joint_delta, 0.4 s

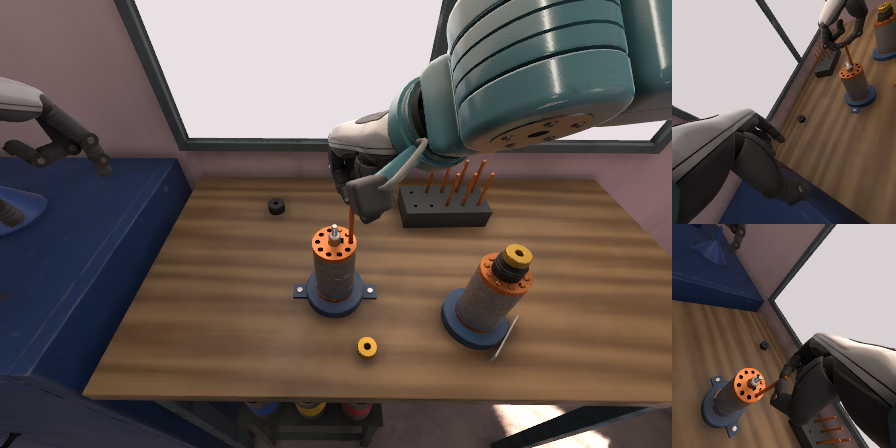R joints 128 30 -92 127 74 -71 75, 442 -14 1035, 8 4 -100, 86 49 9, 0, tips 18 36 106, 19 52 108, 7 45 63. L joints 149 81 -104 127 104 -76 19, 419 288 1078, 0 0 -100, -87 50 0, 48, tips 15 -3 124, 15 -90 125, 6 -44 74. Torso joints 213. Base. Head 1 46. Camera 189 1 1267, 69 1 -72, 2 -100 0

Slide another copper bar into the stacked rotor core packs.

R454495449532405517552501t501506498i501494496m500500500 L500501500501500500500501t500501500i500500500m500500499 B500500500
